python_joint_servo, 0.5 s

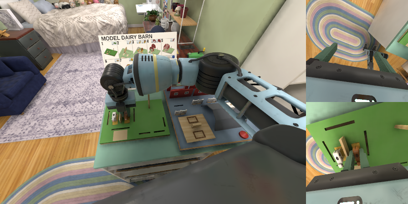R joints 114 10 -94 84 -94 85 85, 511 6 50, 0 -1 -100, -18 -98 1, 16. L joints 149 78 -105 119 102 -100 41, 403 397 205, 0 0 -100, 0 -100 0, 110. Torso joints 382. Base. Head -18 50. Camera 196 -24 480, 61 -20 -77, -31 -95 0
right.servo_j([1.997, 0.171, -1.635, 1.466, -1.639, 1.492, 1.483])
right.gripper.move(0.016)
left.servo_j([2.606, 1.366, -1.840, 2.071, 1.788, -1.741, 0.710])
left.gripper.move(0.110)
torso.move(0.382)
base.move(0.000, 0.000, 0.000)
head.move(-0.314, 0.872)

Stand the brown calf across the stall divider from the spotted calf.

right.servo_j([1.988, 0.170, -1.641, 1.463, -1.647, 1.484, 1.482])
right.gripper.move(0.031)
